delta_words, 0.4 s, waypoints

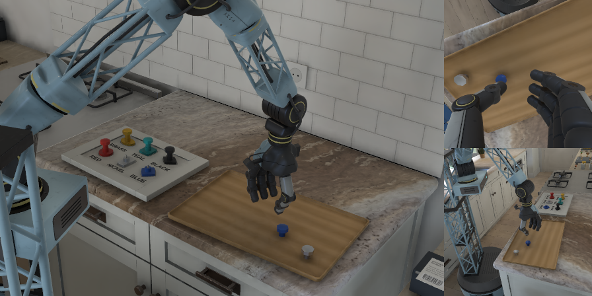R 152 899 1404, -5 100 6, -50 -7 86, 45, tips 0 -35 176, 30 32 178, 0 33 178, -30 32 178. Camera 1913, 1 47 88, 100 -2 0

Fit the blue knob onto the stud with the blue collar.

R right 33 down 27 near 33 ccw 15 open 1t500500500i500500500m500501500r500500500
